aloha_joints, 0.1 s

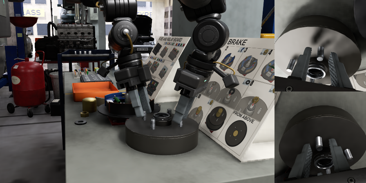R joints 95 24 -127 71 -56 33 5, 573 -253 75, -22 22 -95, -71 -70 0, 32. L joints 87 -19 -110 71 -58 -9 135, 498 -176 72, 22 -23 -95, 72 70 0, 32. Torso joints 781. Camera 290 -846 274, 27 94 -21, 96 -27 0
[1.522, -0.332, -1.920, 1.242, -1.014, -0.162, 2.351, 0.29, 1.659, 0.426, -2.219, 1.233, -0.981, 0.582, 0.090, 0.29, 0.781]

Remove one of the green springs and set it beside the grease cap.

[1.575, -0.296, -1.878, 1.307, -1.056, -0.121, 2.338, 0.29, 1.720, 0.445, -2.199, 1.280, -1.026, 0.598, 0.108, 0.29, 0.781]
